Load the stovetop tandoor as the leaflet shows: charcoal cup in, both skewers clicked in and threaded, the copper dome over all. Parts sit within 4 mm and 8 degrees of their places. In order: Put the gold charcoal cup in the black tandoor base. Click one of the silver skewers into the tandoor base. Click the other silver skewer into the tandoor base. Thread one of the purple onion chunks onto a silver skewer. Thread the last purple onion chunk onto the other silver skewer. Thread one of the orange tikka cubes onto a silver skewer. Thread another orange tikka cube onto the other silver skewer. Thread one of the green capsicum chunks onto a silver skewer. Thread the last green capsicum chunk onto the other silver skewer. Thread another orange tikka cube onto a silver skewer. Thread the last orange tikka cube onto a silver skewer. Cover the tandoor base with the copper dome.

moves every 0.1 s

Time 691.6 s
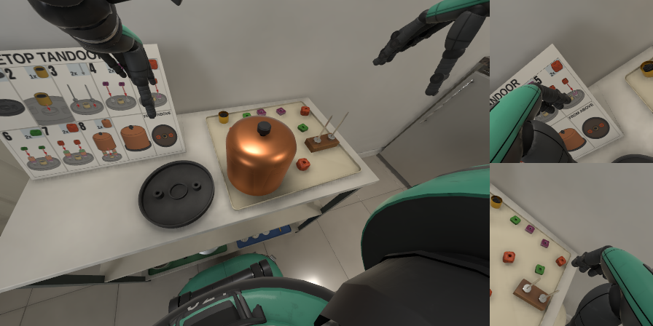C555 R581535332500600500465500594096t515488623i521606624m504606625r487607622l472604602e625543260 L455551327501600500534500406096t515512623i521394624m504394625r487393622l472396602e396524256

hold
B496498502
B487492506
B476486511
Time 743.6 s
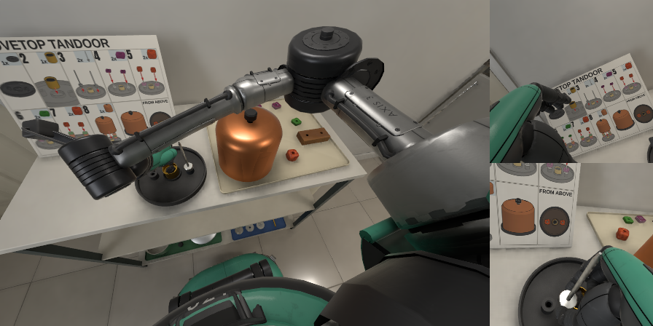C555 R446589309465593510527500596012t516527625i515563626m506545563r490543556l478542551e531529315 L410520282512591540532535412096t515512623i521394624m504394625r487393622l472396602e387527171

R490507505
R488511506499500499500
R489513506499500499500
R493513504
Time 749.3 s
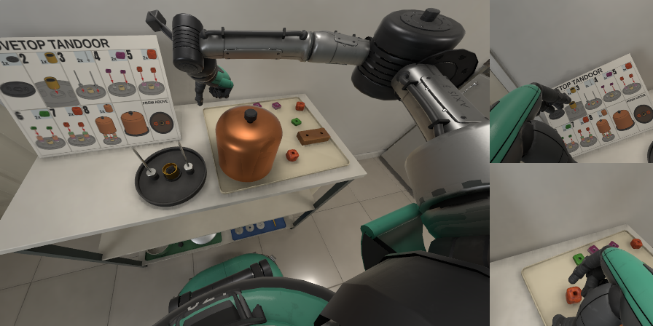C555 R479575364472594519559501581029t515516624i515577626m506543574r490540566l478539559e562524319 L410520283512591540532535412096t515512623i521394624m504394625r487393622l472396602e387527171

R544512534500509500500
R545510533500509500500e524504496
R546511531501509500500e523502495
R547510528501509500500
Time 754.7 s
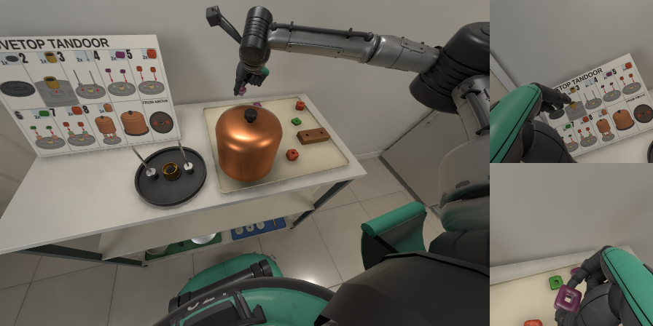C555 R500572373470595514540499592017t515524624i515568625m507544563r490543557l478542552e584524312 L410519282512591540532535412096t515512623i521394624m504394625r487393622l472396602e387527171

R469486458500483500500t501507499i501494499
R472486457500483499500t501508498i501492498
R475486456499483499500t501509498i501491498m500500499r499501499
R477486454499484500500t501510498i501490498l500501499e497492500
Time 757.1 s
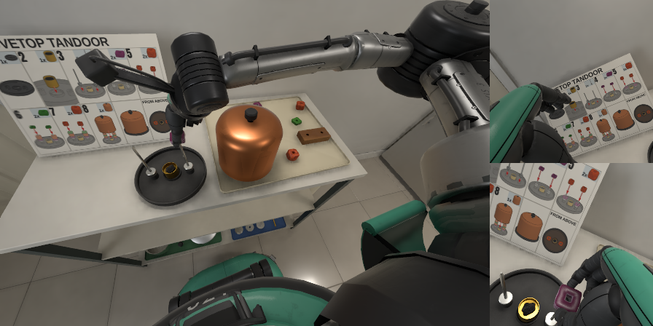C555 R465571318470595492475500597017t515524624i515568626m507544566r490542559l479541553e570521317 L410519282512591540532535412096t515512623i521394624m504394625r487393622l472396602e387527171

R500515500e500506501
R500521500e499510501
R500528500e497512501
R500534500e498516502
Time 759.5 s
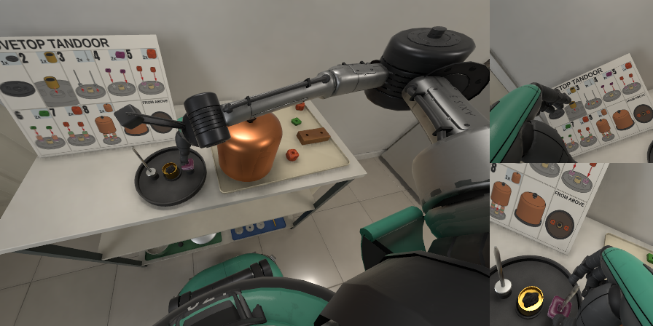C555 R465584318470595492475500597029t515516624i515577626m507544572r490542562l478540557e569527318 L410519282512591540532535412096t515512623i521394624m504394625r487393622l472396602e387527171

R501447504500501500500r500500502l500499502e505476497
R503453509500504500500m499500501e504480497
R506473523500510500500l500500501e503489498
R508495537500516500500r500499501e499496499
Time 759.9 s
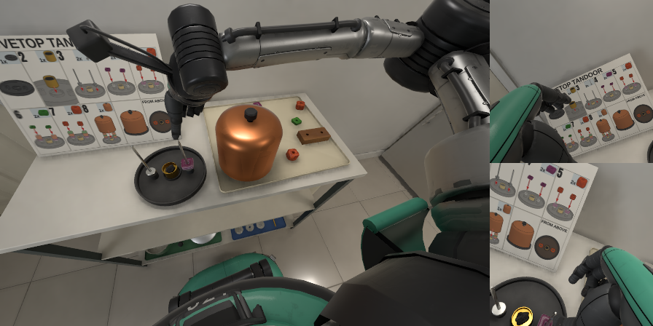C555 R466565323469595495482499598030t515516624i515577626m506544574r490542564l478539559e571518316 L410519282512591540532535412096t515512623i521394624m504394625r487393622l472396602e387527171

R509508543500518500500
R510511544500518500500r500499501
R511512543500519501500r500499501
R511511542500519501500
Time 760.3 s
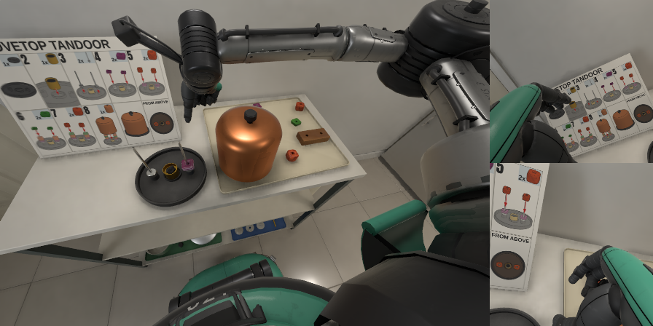C555 R471570342468595503509500600030t515516624i515577626m506544574r490540565l479539559e569521317 L410520283512591540532535412096t515512623i521394624m504394625r487393622l472396602e387527171

R512511541501519500500
R515511540501519500500e493503502
R518511538501519501500e496501501
R520510537501519501500
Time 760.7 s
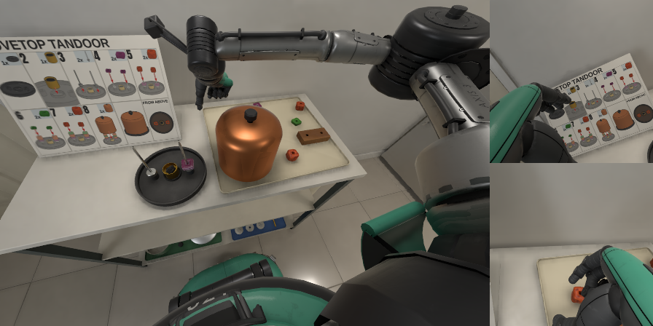C555 R477574360470595512537500593030t515516624i515577626m506544574r490540566l479539559e567523318 L410520282512591540532535412096t515512623i521394624m504394625r487393622l472396602e387527171

R522510535500519500500
R524511533500519500500
R528511531501519500500
R530511530501518500500
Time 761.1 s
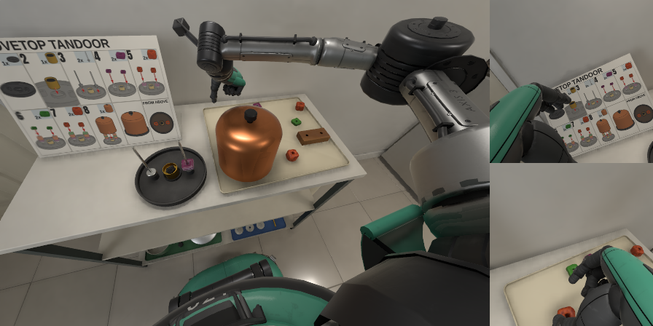C555 R488579375474594520561500579030t515516624i515577626m506544574r490540566l479539559e566526318 L410520282512591540532535412096t515512623i521394624m504394625r487393622l472396602e387527171

R533511528501518500500e501504500
R534511527501519501500e501503500
R535510527501519501500e501504500
R535511526500519500500
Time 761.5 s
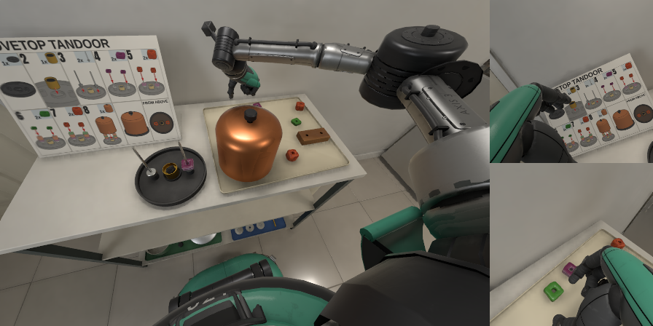C555 R502584387480594527580500559030t515516624i515577626m506544574r490540566l479539559e566528318 L410520282512591540532535412096t515512623i521394624m504394625r487393622l472396602e387527171

R532509524500517500500
R528508521500515500500
R520506515501511500500
R512504508501507500500
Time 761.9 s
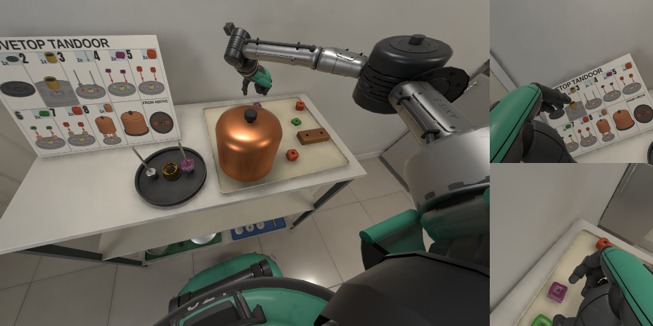C555 R515588396486594531592500540030t515516624i515577626m506544574r490540566l479539559e564531319 L410519282512591540532535412096t515512623i521394624m504394625r487393622l472396602e387527171

R505501504
hold
R500500500
hold
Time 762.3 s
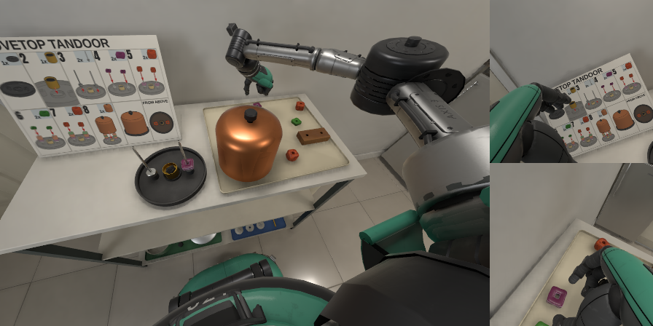C555 R516588397487594532593500538030t515516624i515577626m506544574r490540566l479539559e564531319 L410519282512591540532535412096t515512623i521394624m504394625r487393622l472396602e387527171

hold
hold
R502504502
R505510505500499500500
R508521509
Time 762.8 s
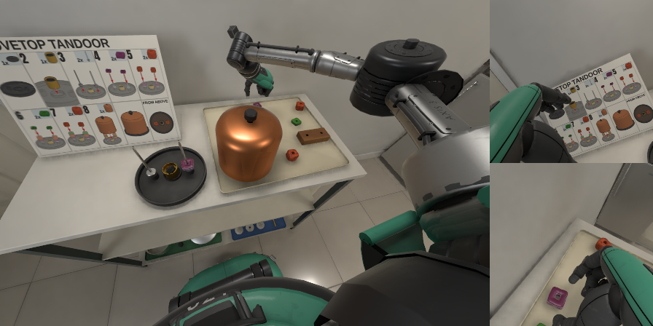C555 R517590398487594532592500539030t515516624i515577626m506544574r490540566l479539559e564532319 L410519282512591540532535412096t515512623i521394624m504394625r487393622l472396602e387527171

R511529512500498500500e498510500
R509532510e496511500
R506529506e496511500
R503522503
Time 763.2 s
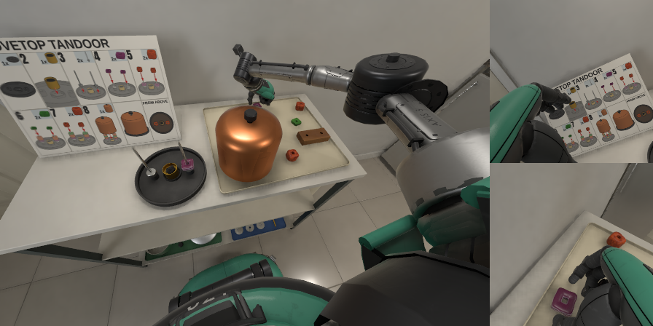C555 R521603402486594531592500540030t515516624i515577626m506544574r490540566l479539559e563537318 L410520282512591540532535412096t515512623i521394624m504394625r487393622l472396602e387527171

R501515501
R500507500
hold
hold
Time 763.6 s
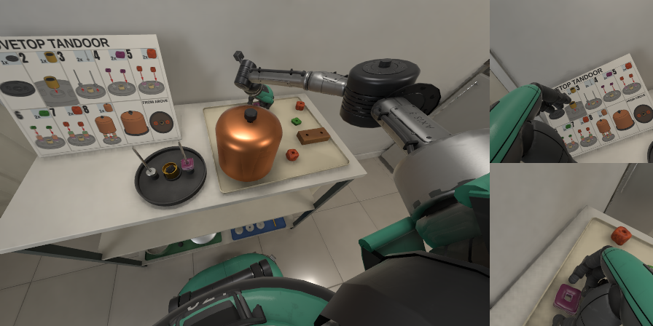C555 R521607403486594532592500540030t515516624i515577626m506544574r490540566l479539559e562539319 L410519282512591540532535412096t515512623i521394624m504394625r487393622l472396602e387527171

hold
R500501500t500503500i500497500
R500500500t500505500i500495500
hold
R500499500t500504500i500494500
Rt500504500i500494500
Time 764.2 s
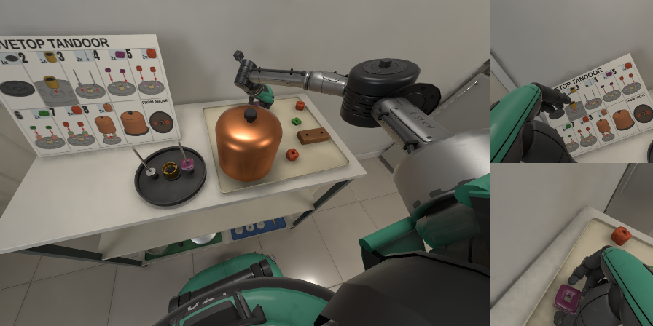C555 R521607403486594532592500540023t515521624i515574626m506544574r490540566l479539559e562538318 L410519282512591540532535412096t515512623i521394624m504394625r487393622l472396602e387527171

Ri500494500
Rt500504500i500494500
Rt500504500i500494500
Rt500501500i500497499
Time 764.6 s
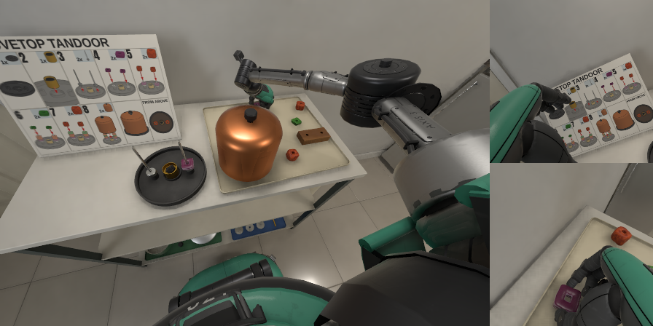C555 R521606403486594532592500540018t515524625i515569626m506544574r490540566l479539559e562538318 L410519282512591540532535412096t515512623i521394624m504394625r487393622l472396602e387527171

R500499500t500505499i500493498m500500499r500500499l500500499
R500494499t500510498i501489497m501500497r500500497l501500497
R500486499t501512497i501489497
R497474498500499500500t501513497i502488497m500500497r500500497
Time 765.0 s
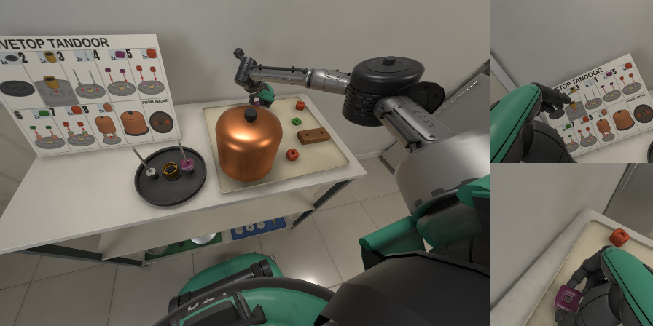C555 R521604402486594531592500540017t515524624i515567625m507544571r490540563l479539557e563537318 L410519282512591540532535412096t515512623i521394624m504394625r487393622l472396602e387527171

R492466495500496500500m500500497r500500497l501500497
R479471485500491500500i501488497m500500497
R465480475500485500500m500500497r500500497e505487500
R457485471500483500500m500500497r500500497l500500498e501488500
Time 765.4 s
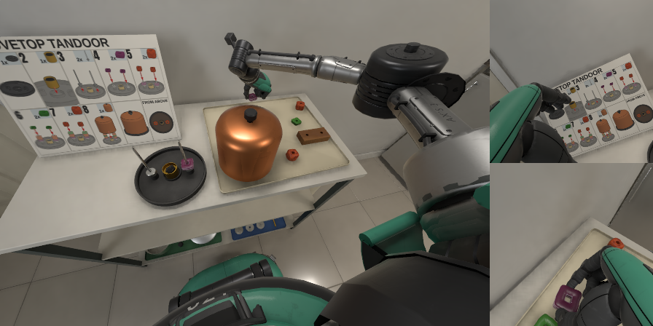C555 R512592396482594530586500552017t515524624i515567625m507544568r491540560l480539554e566532318 L410519282512591540532535412096t515512623i521394624m504394625r487393622l472396602e387527171

R456486470500482500500
R457487469499482500500m500500497r499501498l500501498
R458486469500482500500
R458486468500481500500e493492501
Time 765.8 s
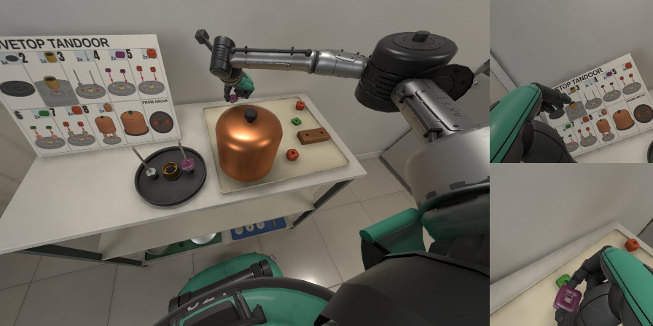C555 R493586383475594524569500572017t515524624i515567625m507544564r490540558l479540552e565529318 L410519282512591540532535412096t515512623i521394624m504394625r487393622l472396602e387527171

R459486466500481500500m500501498r500501499l500501499e494489500
R462486464499481500500
R464485462500481500500
R467486459500481500500r500501499l500501499
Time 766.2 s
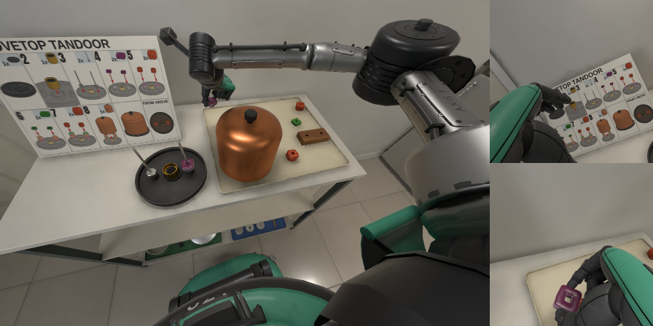C555 R476581367470594516546499589017t515524624i515567625m507545563r490541557l479541551e562526319 L410520283512591540532535412096t515512623i521394624m504394625r487393622l472396602e387527171

R469486457500481500500e496492500
R472486456499481500500e496491500
R474487454499481500500t500512497r499502499e496493500
R477487453500482500500e497494500
